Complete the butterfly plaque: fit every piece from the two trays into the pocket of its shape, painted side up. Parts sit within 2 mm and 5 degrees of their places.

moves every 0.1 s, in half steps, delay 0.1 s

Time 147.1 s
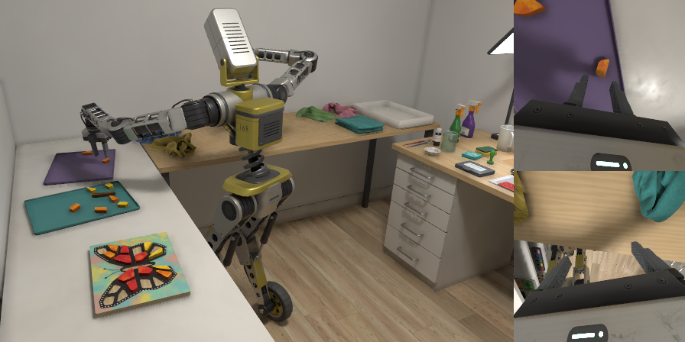C523 R485627772500600500566500575110e557580763 L326679699504599516598500479041e373627638

L503504510
hold
hold
hold
L500508500500500500495
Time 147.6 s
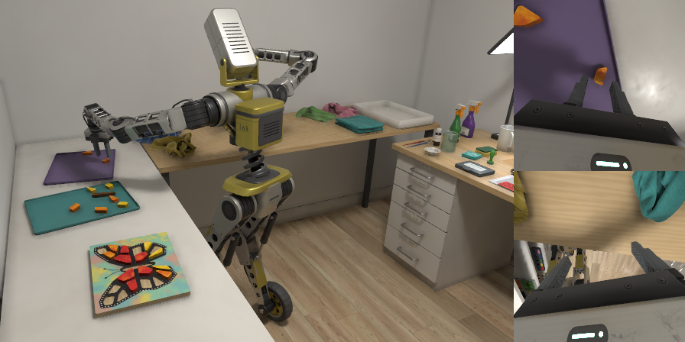C523 R485627772500600500566500575110e557580763 L326679701504599516598500479041e374627639

L500516500
L500524500500500500495
L500524500
L500520500
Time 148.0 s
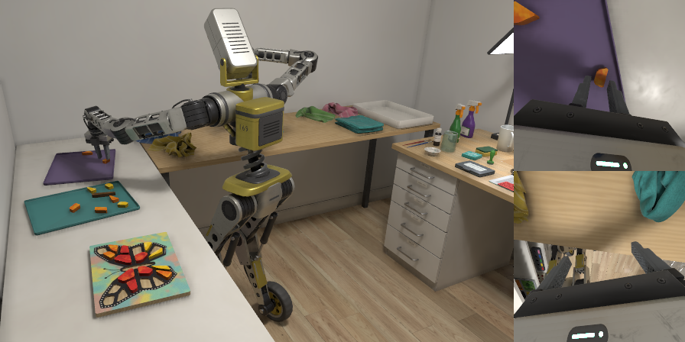C523 R485627772500600500566500575110e557580763 L326684701504599516598500479031e374629639

L500512498
L500506500
L498502500500500500495
hold
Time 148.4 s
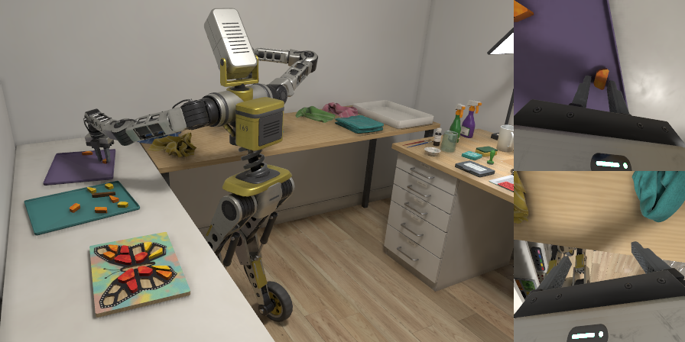C523 R485627772500600500566500575110e557580763 L326686700504599516598500479026e375630640

L500498500500500500495
hold
L500500500500500500495
hold
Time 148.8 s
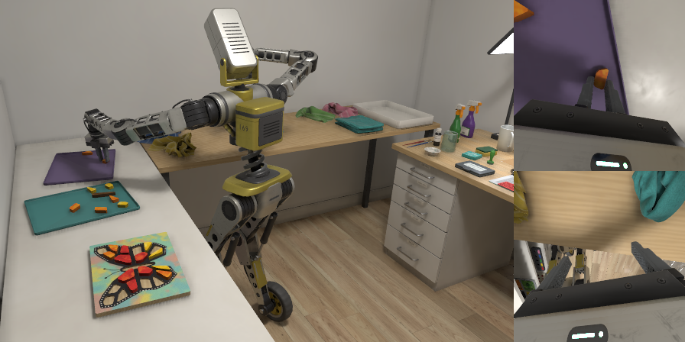C523 R485627772500600500566500575110e557580763 L326685700504599516598500479020e375630640

L500498500
L500482500
L500464498500500500495
L506458485500494500500
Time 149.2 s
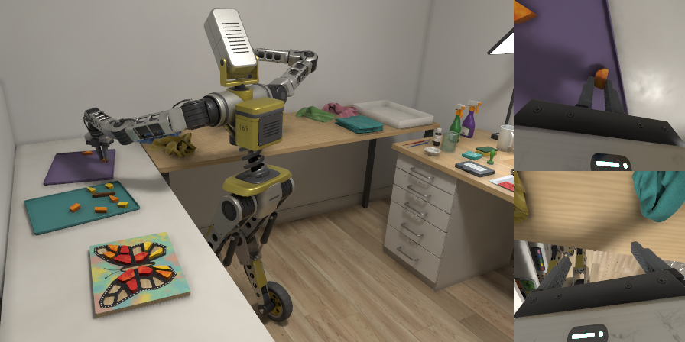C523 R485627772500600500566500575110e557580763 L326682700504599516598500479020e374628639

L512464467500486500500
L521470440500476498500e492504411
L532474415500466498500
L538484396500456498500
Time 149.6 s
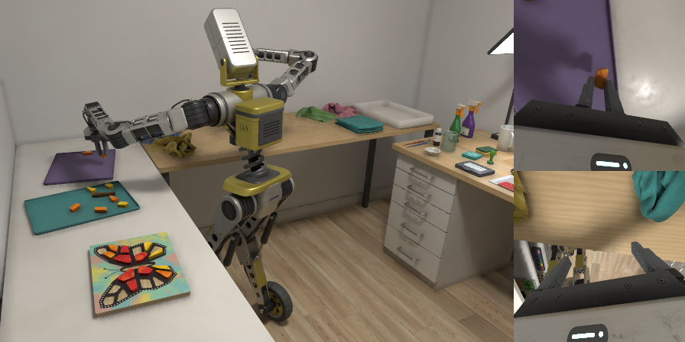C523 R485627772500600500566500575110e557580763 L331674688500599517600501496020e372629621

L541492386500452498500
L542498382500452498500
L542500380500450498500
L544502380500450498500
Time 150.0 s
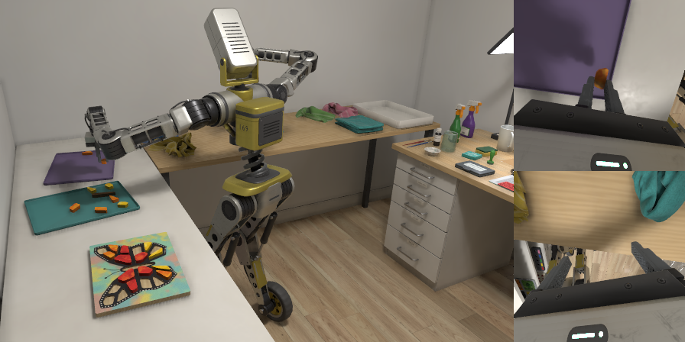C523 R485627772500600500566500575110e557580763 L340673663494598516595501532020e379627592

L544502380500450498500
L542500382500450498500
L542500382500450498500
L544502380500450498500e574376434
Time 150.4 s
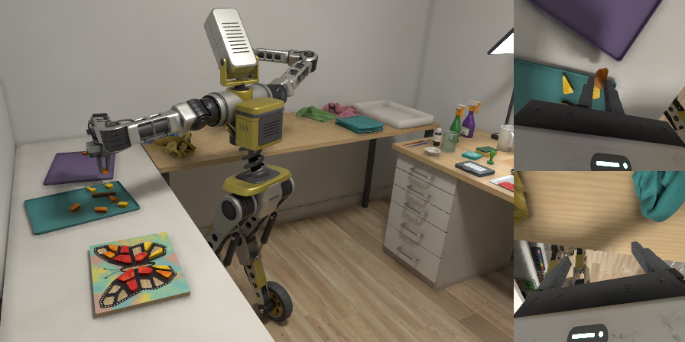C523 R485627772500600500566500575110e557580763 L349673637488598513576500565020e392606569

L544500380500450498500e580384451
L542498380500450498500
L542500380498452498500
L542500380500452500500
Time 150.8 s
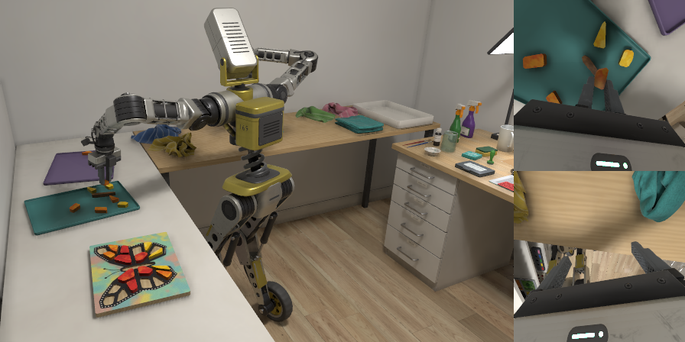C523 R485627772500600500566500575110e557580763 L359673611485599508547500588020e410582561

L542500380500450500500
L542500380500450500500
L544500382498452500500
L544500382498452498500
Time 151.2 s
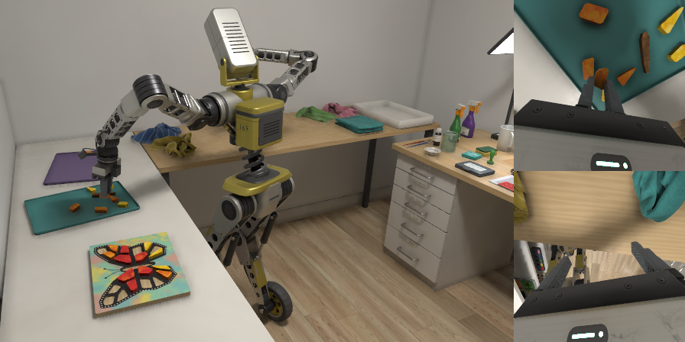C523 R485627772500600500566500575110e557580763 L369673585483598502511500599020e426570560

L544500380500452498500
L542500380500450500500e559492495
L544500380498450500500e553500494
L544500380498452500500
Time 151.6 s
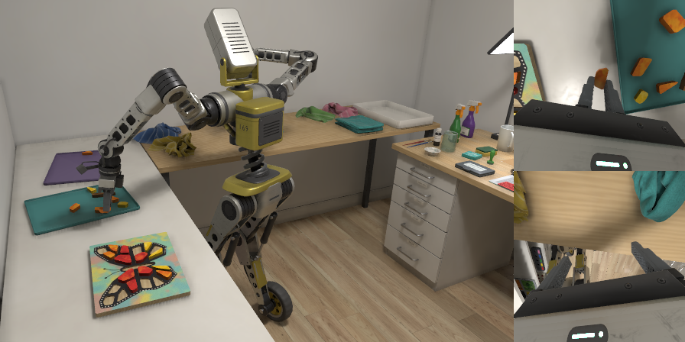C523 R485628772500600500566500575110e557580763 L379673559483599496474500597020e439568559

L544500380500452500500
L544500380500450500500
L546500380498450498500
L546500382498452498500
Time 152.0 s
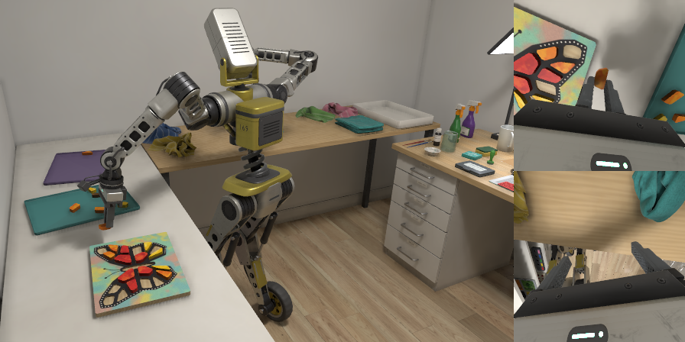C523 R485627772500600500566500575110e557580763 L389673533486599490440500580020e447572557

L546500382498452500500
L546500380500450500500
L544504380500450500500
L544510382498452500500
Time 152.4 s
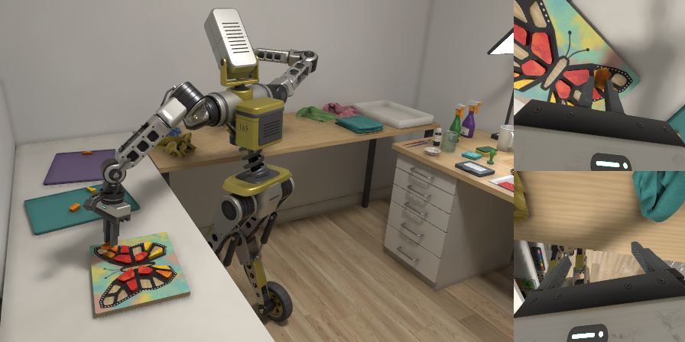C523 R485627772500600500566500575110e557580763 L399674507491599486415499553020e450580554

L543516384498452500500
L540518394498456498500
L534520409498464498500
L523516436498474500500
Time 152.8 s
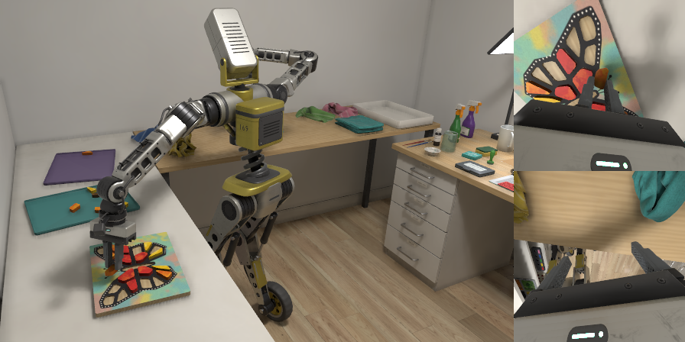C523 R485627772500600500566500575110e557580763 L408677484496599484403500523020e445594549

L512512461498484500500
L504506482
hold
hold
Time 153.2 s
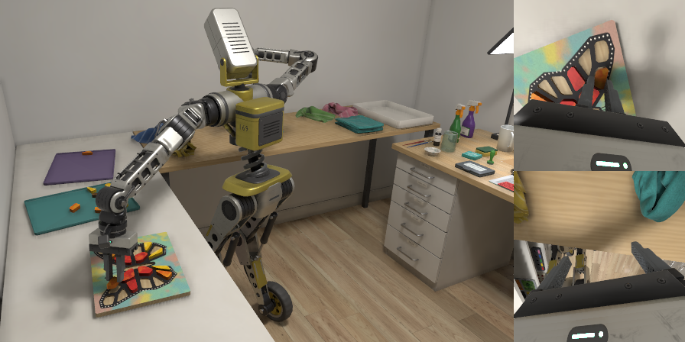C523 R485627772500600500566500575110e557580763 L410679479498599483401500516020e442600549

L500504500
L500510502500502500500
L500514502500504500500
L502512500
L502510500
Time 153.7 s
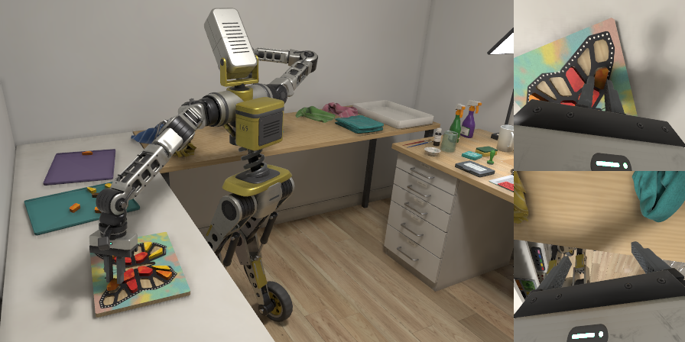C523 R485627772500600500566500575110e557580763 L410681479497599483401500517020e443601548

L500510500
L498508500
hold
hold
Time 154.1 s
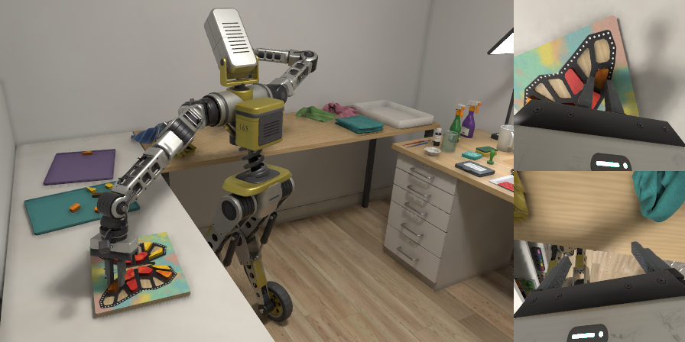C523 R485627772500600500566500575110e557580763 L410683479497599483401500517020e442602548

hold
L500500500500500500515
L500500500500500500506
hold
hold
